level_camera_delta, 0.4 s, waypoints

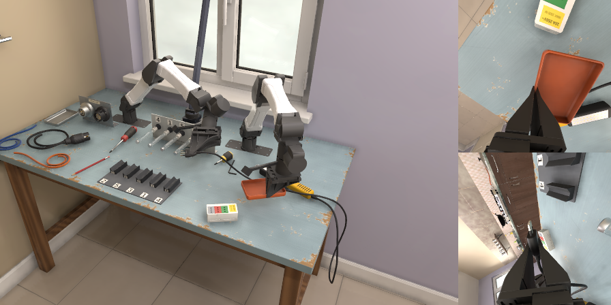R -109 728 1156, -11 43 -89, 13 90 42, 14. L 154 773 985, -1 100 -1, -22 1 98, 2. Camera 853, 2 53 85, 100 -3 0

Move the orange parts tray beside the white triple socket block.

R496517444513499482490 L500500500500500500498
